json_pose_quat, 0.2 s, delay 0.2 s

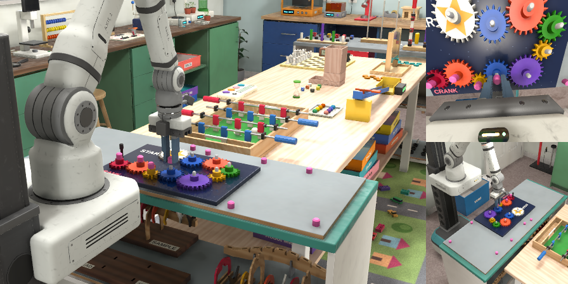R 474 23 86, 0 0 -100, 0 -100 0, 17. Base. Camera -703 -770 637, 82 46 -34, 49 -87 0
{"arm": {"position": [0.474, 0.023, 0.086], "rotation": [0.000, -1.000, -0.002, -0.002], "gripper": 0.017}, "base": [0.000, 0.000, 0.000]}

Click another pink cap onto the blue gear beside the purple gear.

{"arm": {"position": [0.474, 0.024, 0.067], "rotation": [0.001, -1.000, -0.001, -0.001], "gripper": 0.000}}
